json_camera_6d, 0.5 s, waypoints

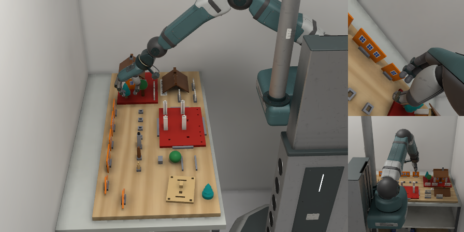R -175 -93 1806, -1 68 73, -100 2 -3, 29, tips 15 24 125, 23 68 126, 6 68 125. Base. Camera 1118, -1 -81 -59
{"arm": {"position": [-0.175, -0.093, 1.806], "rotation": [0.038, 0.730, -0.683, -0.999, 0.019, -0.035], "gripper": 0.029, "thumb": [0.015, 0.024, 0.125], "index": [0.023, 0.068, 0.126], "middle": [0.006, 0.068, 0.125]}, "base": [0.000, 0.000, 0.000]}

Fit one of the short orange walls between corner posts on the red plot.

{"arm": {"position": [-0.239, -0.071, 1.824], "rotation": [0.040, 0.721, -0.692, -0.999, 0.029, -0.027], "gripper": 0.014, "thumb": [0.015, 0.033, 0.124], "index": [0.023, 0.061, 0.125], "middle": [0.006, 0.061, 0.124]}, "base": [0.000, 0.000, 0.001]}
